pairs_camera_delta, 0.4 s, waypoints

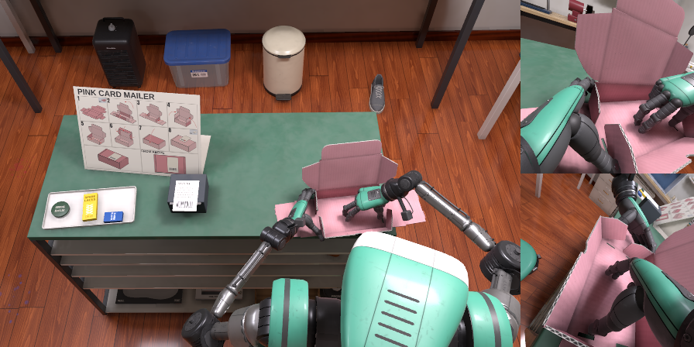R 335 140 1553, 1 54 84, -100 0 1, 90, tips 15 -5 124, 24 99 126, 6 100 125, -10 40 66, -21 39 60. L 204 133 1549, 84 20 50, 7 89 -46, 96, tips 10 36 105, 20 -131 105, 4 -130 108, -12 -131 104, -31 -125 84. Base. Camera 2237, -2 -55 -83

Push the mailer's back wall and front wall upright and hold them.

R: position x=+2 y=+8 z=+11 rotation rx=-1.3 ry=+2.2 rz=-1.4 grip=-3 thumb thumb_x=+1 thumb_y=+7 thumb_z=+1 index index_x=-1 index_y=-2 index_z=+1 middle middle_x=+0 middle_y=+0 middle_z=+1 ring ring_x=+0 ring_y=+0 ring_z=+0 little little_x=+0 little_y=+0 little_z=-1 | L: position x=+5 y=-8 z=-7 rotation rx=-1.1 ry=+12.4 rz=-6.5 thumb thumb_x=+8 thumb_y=+0 thumb_z=+1 index index_x=+5 index_y=+6 index_z=+5 middle middle_x=+0 middle_y=+0 middle_z=+0 ring ring_x=+0 ring_y=+0 ring_z=+0 little little_x=+0 little_y=-1 little_z=-1 | base forward=+0 left=+1 turn_left=+0.0
